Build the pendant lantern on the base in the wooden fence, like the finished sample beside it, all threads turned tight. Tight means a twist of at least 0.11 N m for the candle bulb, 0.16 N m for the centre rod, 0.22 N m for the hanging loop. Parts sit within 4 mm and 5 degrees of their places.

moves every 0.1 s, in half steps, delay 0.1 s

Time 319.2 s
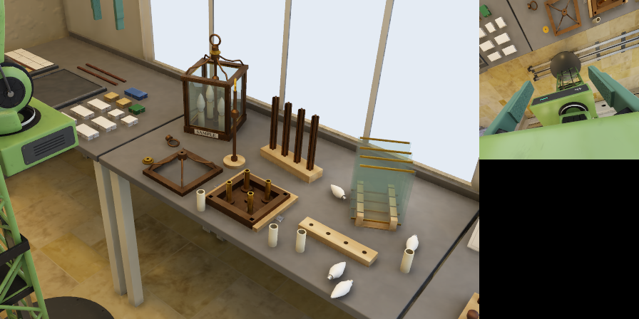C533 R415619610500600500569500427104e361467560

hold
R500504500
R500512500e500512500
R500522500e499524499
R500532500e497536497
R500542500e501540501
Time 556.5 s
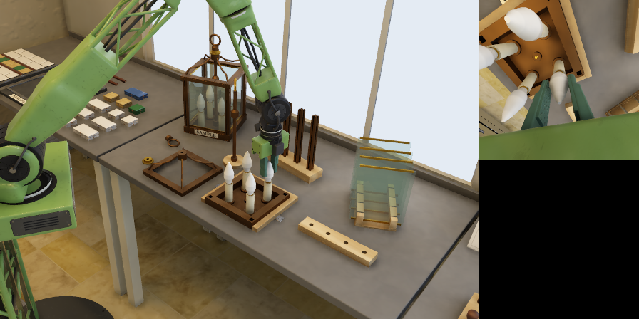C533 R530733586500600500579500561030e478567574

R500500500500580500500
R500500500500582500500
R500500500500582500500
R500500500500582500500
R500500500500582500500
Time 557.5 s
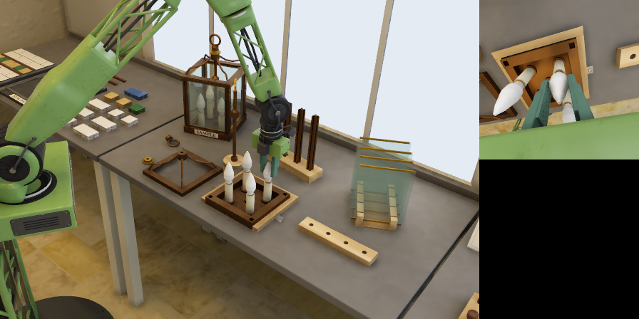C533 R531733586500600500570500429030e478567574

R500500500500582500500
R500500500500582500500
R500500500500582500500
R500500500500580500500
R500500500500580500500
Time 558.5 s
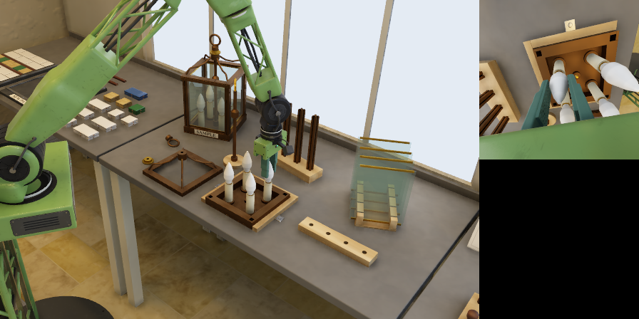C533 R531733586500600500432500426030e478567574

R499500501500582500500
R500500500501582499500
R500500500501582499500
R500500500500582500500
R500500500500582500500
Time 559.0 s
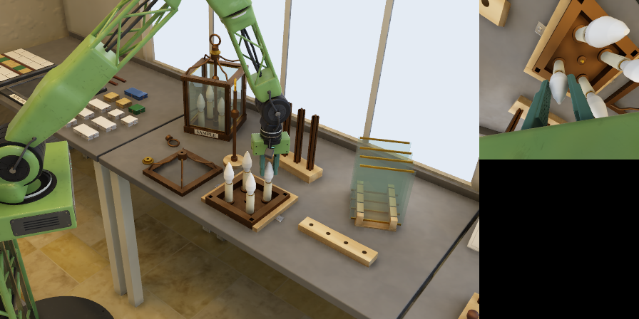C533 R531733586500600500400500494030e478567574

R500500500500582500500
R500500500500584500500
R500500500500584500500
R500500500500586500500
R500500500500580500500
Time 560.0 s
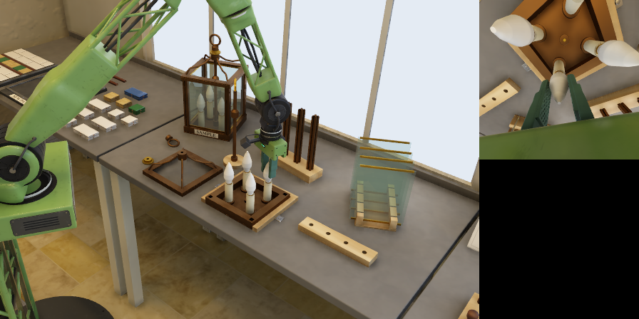C533 R530733586500600500450500587030e478567574

R500500500500504500512
hold
R500500500500502500500
hold
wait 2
R500480500
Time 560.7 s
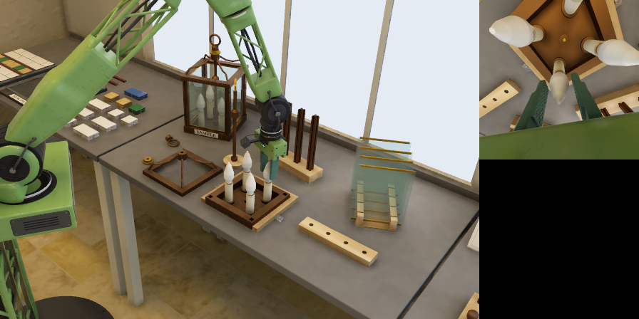C533 R530733586500600500452500587042e478567574

R500458500500500500492
R499436501500498500500
R497424506500492500500
R493414515500472500500
R487408527500452500500
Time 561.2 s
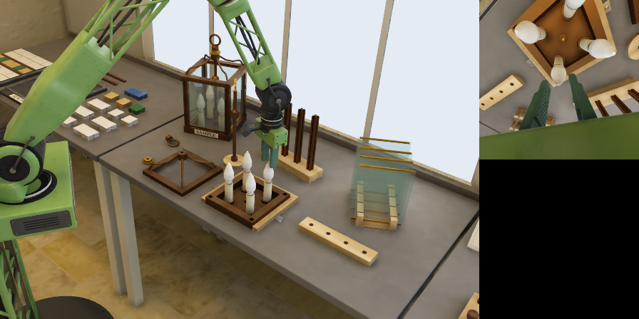C533 R530721587500600500449500586034e470560573

R484410535500438500500
R482412536500430500500
R482418539500428500500
R481424543500428500500
R478430546500426500500
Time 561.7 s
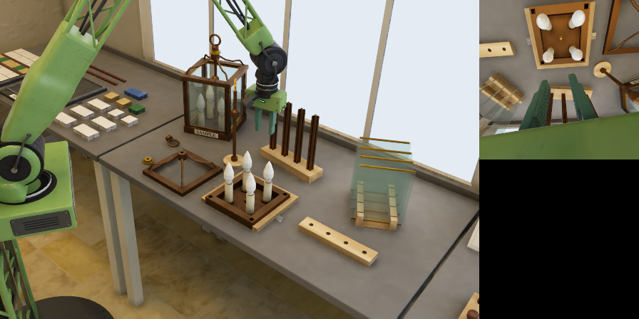C533 R526697595500600500411500546034e453547574

R476434548500426500500
R475442552499428501500
R472448557499428501500
R471454562501426501500
R469458566501426501500
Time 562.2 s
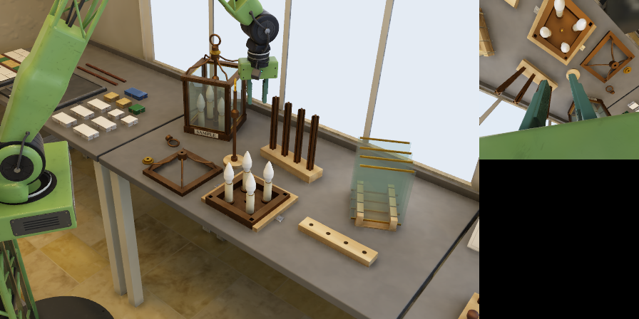C533 R520680609500600499402500479034e440539579

R468464570500428500500
R465470576500428500500
R462474576500426500500
R465480576501428501500
R467492573501432501500
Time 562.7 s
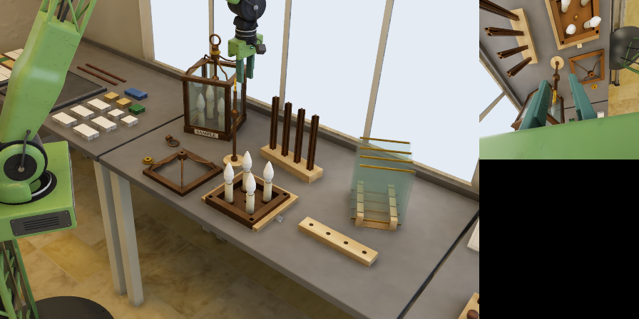C533 R511671628500600500438500422034e430536586

R472502563500440500500
R478516543500458500500
R488524522500478500500
R497518508501490501500
hold
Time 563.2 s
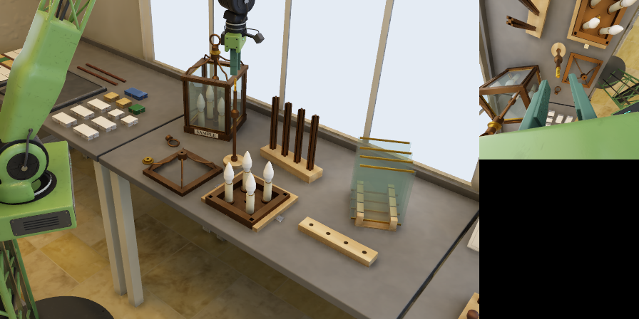C533 R504672642500600499479499402034e428537593

hold
hold
hold
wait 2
R500520500
R500542500
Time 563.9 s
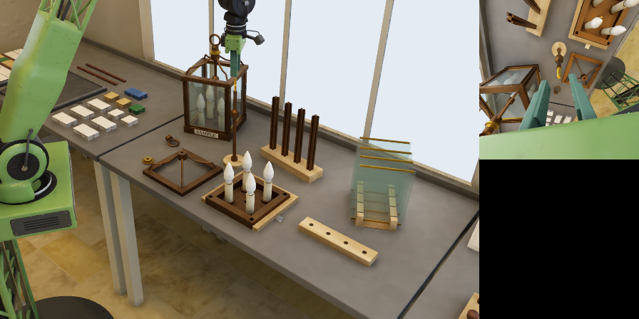C533 R504673643500600500480500402034e429537593

R501560501
R500566500
R500564500
R500558500
R500544500
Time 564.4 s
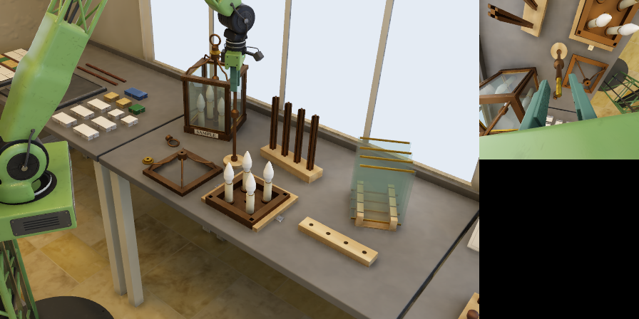C533 R504688643499600500480500402034e436543598

R500530500
R500514500
hold
hold
R500500500499500499466
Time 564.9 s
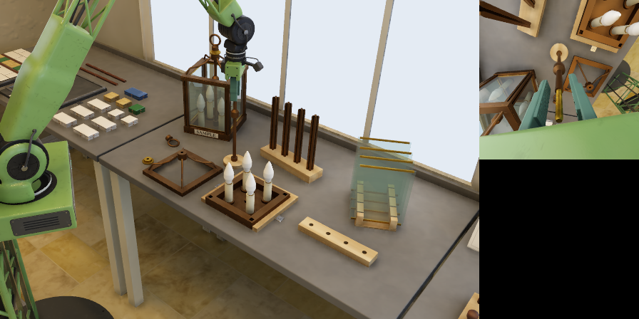C533 R504695643500600500480500402034e440545600

hold
R500500500
hold
hold
hold
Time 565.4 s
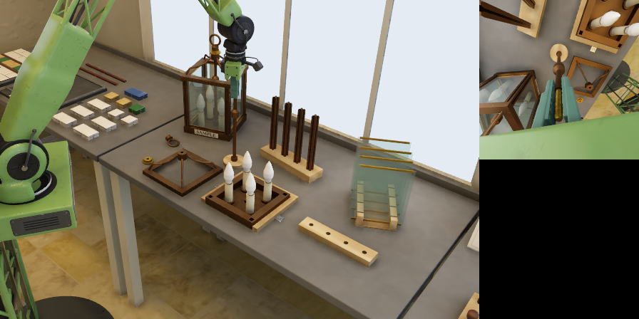C533 R504695643500600500480500402012e439545600

hold
hold
R500480500
R500456497
R493422484501492499500
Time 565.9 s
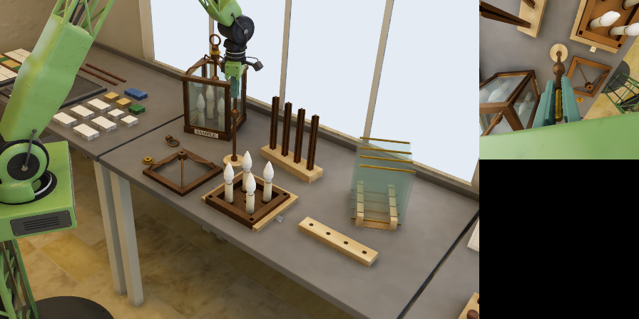C533 R504694643500600499480499402011e439545600

R487400466501480499500
R478390449500468500500
R476392434500460500500
R483402419500454500500
R492410405500450500500
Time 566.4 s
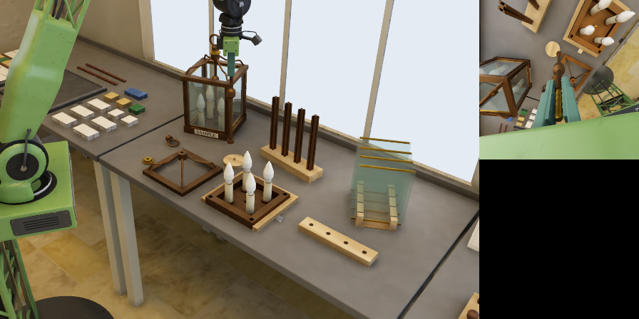C533 R500669633500600500502500400011e423533586

R512432394500448500500
R532454386500448500500
R549480384499448499500
R556502385499450499500
R556530396497448500500
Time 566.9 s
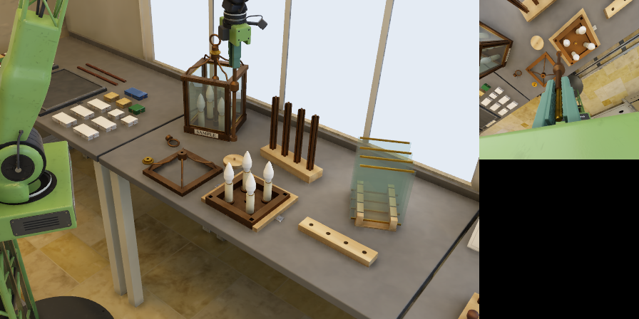C533 R505653604500600501547501412011e414526569

R548554412497448500500
R532588444500448500500
R516610471500452500500
R507618490499462501500
R501608499499470501500
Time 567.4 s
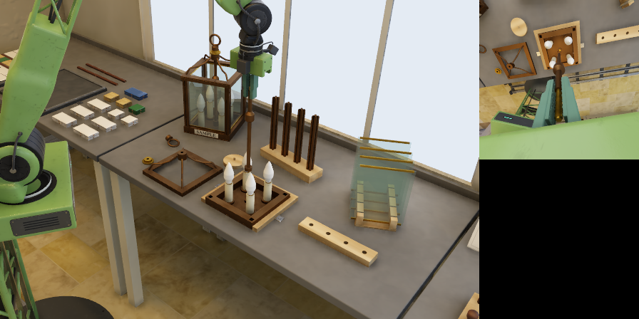C533 R514670585501600501582500443011e429531564

R497582500500482500500
R497552500500492500500
R500524500
hold
hold
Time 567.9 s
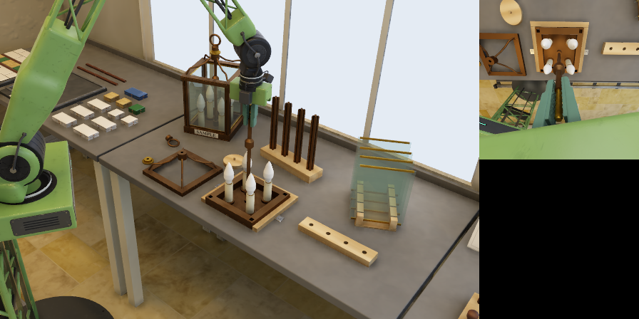C533 R515690585500600500590500456011e442538567

hold
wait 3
R500500500
R500506500
R500510500
R500510500
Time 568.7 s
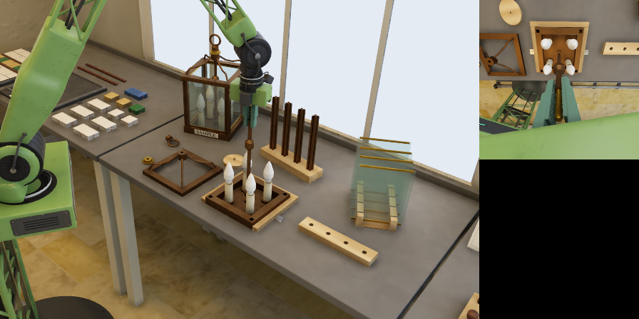C533 R515691585500600500590500456011e442539567

R500508500
R500508500
R500508500
hold
R500498500
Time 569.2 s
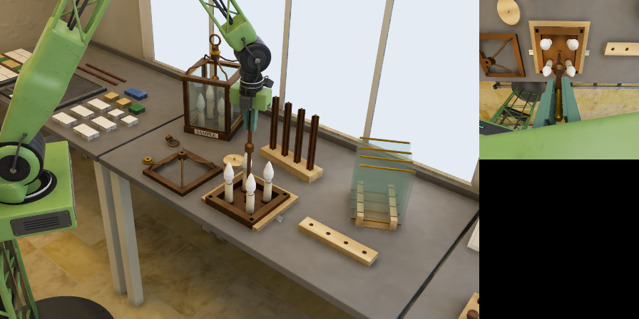C533 R515694585500600500590500456011e444540568

hold
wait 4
R500498500500532500500
R500498500500564500500
R500498500500576500500
R500498500500576500500
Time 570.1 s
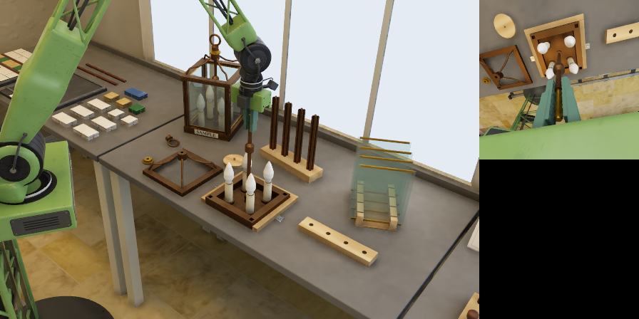C533 R515694585500600500573500431011e444540568

R500498500500576500500
R500498500500578500500
R500500500500578500500
R500500500500576500500
R500500500500576500500
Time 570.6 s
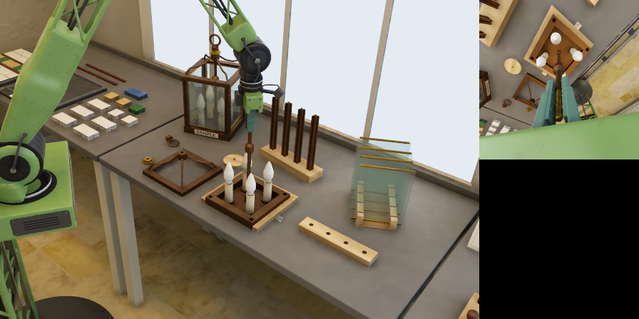C533 R515694585500600500510500400011e444540568

R500500500500578500500
R500500500500578500500
R501500499500578500500
R501500499500576500500
R501500499500576500500
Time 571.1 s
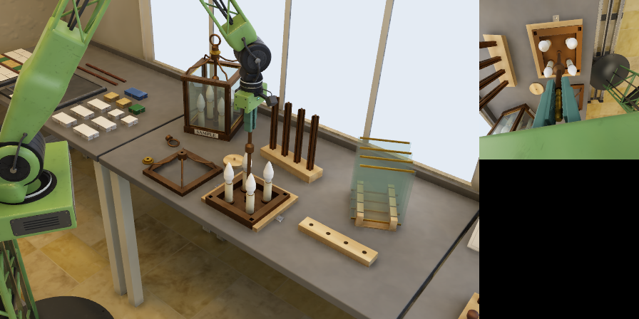C533 R515694585500600500442500419011e445540568

R500500500501578499500
R500500500501578499500
R501500499500578500500
R501500499500576500500
R500500497501576499500
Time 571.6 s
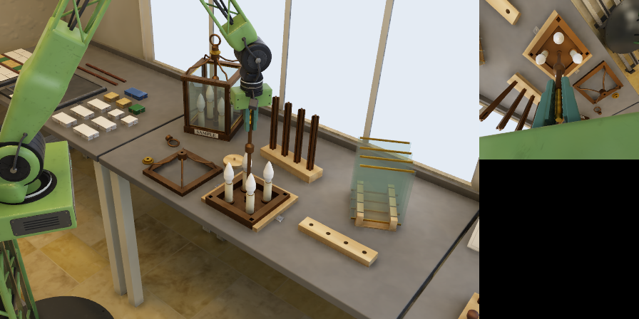C533 R515694585500600500403500478011e445540568

R499500499501578499500
R499500499501578499500
R499500499501578499500
R499500499501578499500
R499500499501576499500
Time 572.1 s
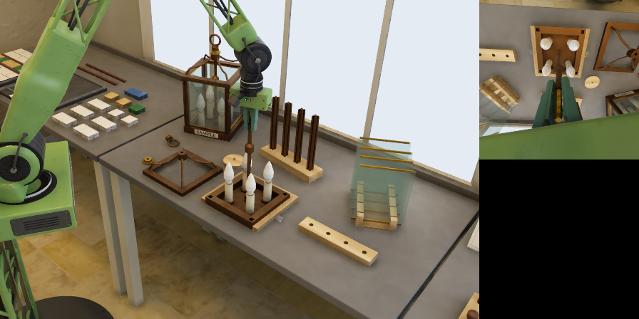C533 R515694585500600500412500547011e445540568

R499500499500576500500
R499502499500572500510
R499502499500546500500
hold
hold
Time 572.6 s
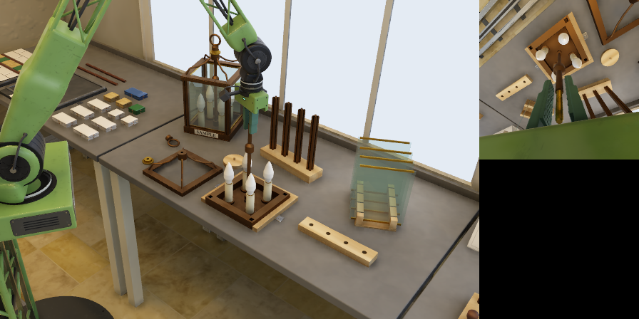C533 R515694585500600500450500587021e445540568

R500500500500500500500
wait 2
R500500500500466500500
R500500500500432500500
R500500500500418500500
R500500500500418500500
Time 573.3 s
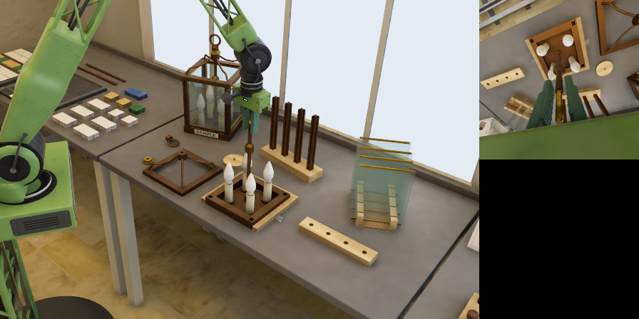C533 R515694585500600500426500567021e445540568

R500500500500418500500
R500500500500418500500
R500500500500418500500
R500500500500418500500
R500500500500418500500
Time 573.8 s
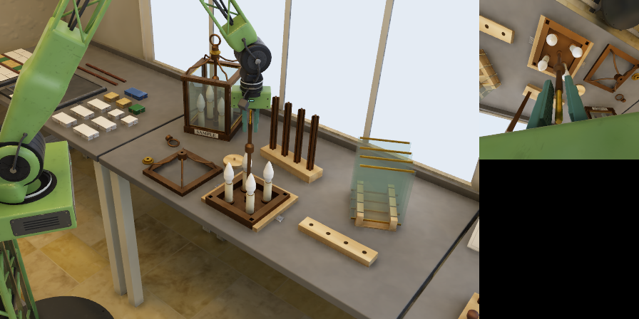C533 R515694585500600500400500497021e445540568

R500500500500418500500
R500500500500418500500
R500500500500418500500
R500500500500418500500
R500500500500418500500
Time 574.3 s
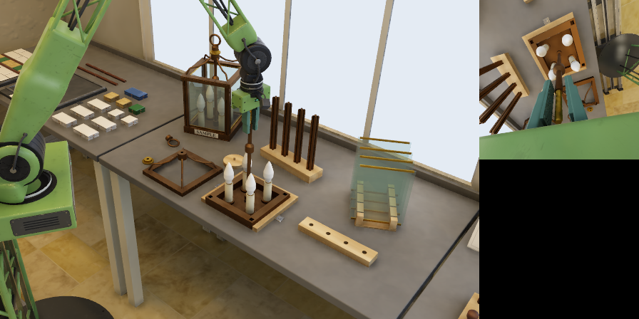C533 R515694585500600500430500428021e445540568

R500500500500418500500
R500500500500418500500
R500500500499418499500
R500500500499418499500
R500500500500418500500
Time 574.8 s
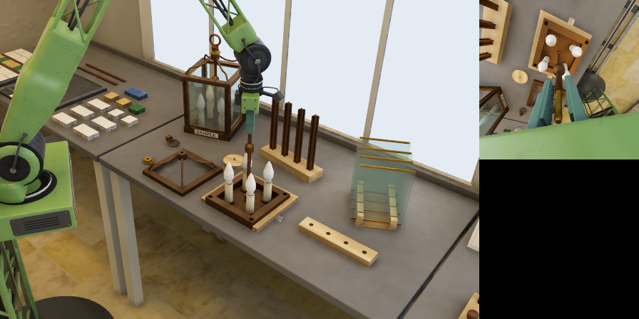C533 R515694585501600500499500400021e445540568

R500500500500418500500
R500500500500418500500
R499498501500418500500
R500500500500418500500
R500500500499418499500
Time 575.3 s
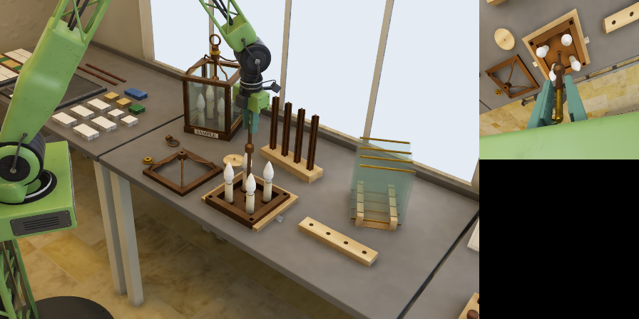C533 R515694585500600501569500427021e445540568

R500500500499418499500
R500500500499418501500
R500500500499418501500
R500500500500418500500
R500500500500418500500
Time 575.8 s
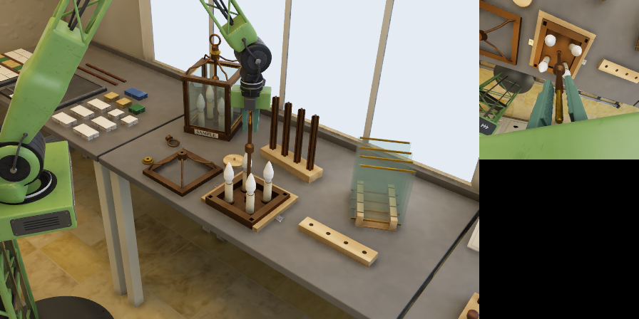C533 R515694585500600500600500495021e445540568

R501500499500418500500
R500500500500418500500
R499500499500420500500
R500500500500418500500
R501500501500418500500
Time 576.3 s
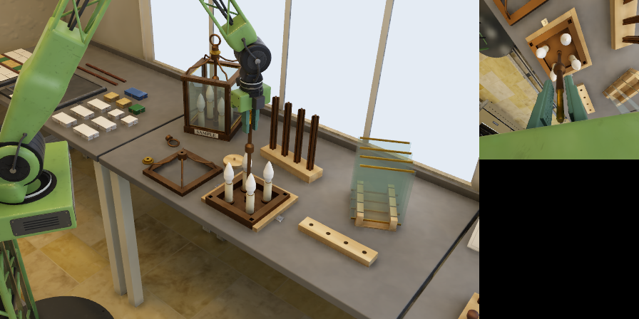C533 R515694585500600500576500565021e445540568

R500500500499418499500
R500500500499418499500
R500500500500418500479
R500500500500440500500
R500500500500472500500
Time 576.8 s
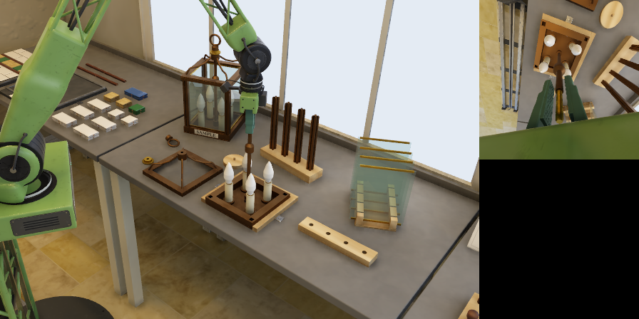C533 R515694585500600500511500599018e445540568

hold
hold
hold
hold
R500500500500522500500
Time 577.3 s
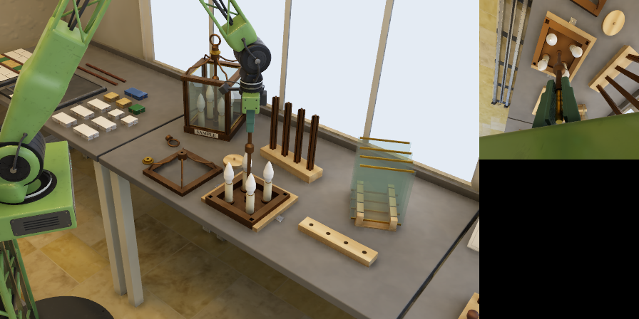C533 R515694585500600500504500600011e445540568

R500500500500554500500
R500500500500576500500
R500500500500582500500
R500500500500582500500
R500500500501582499500
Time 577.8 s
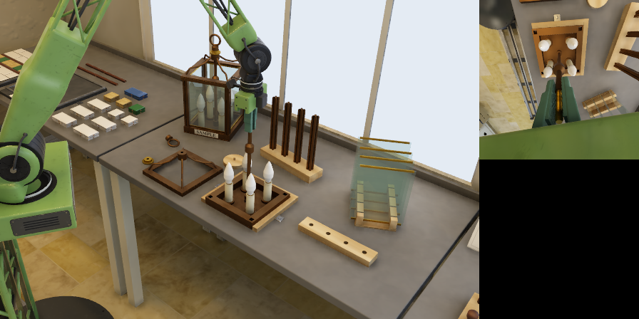C533 R515694585500600500557500582011e445540568

R500500500501582499500
R500500500503582500500
R500500500503582500500
R500500500501582499500
R500500500501582499500
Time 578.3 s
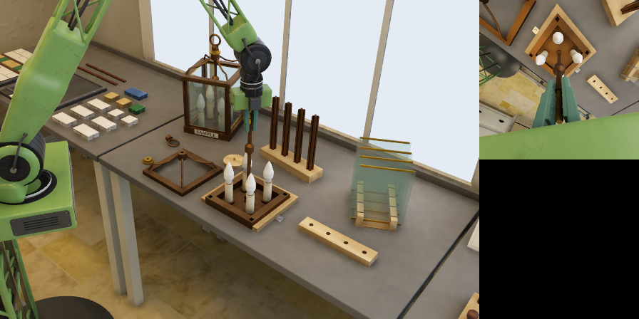C533 R515694585500600500598500520011e445540568

R500500500501582499500
R500500500501582499500
R500500500501582499500
R500500500501582499500
R500500500501582499500
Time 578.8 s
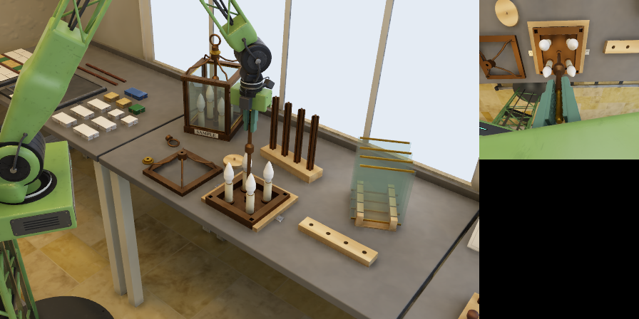C533 R515694585500600500584500446011e445540568

R500500500501582499500
R500500500501582499500
R500500500501582499500
R500500500501582499500
R500500500501582499500
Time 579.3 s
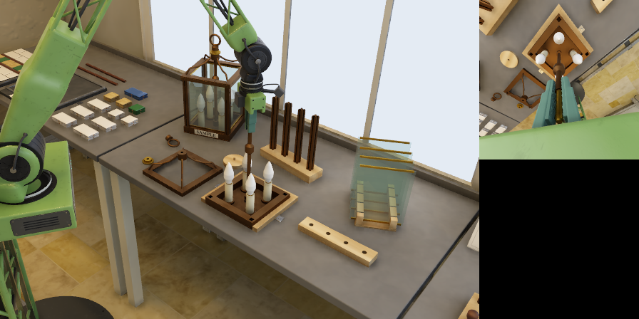C533 R515694585500600500524500403011e445540568

R500500500501582499500
R500500500501582499500
R500500500500582500500
R500500500500582500500
R500500500501582499500
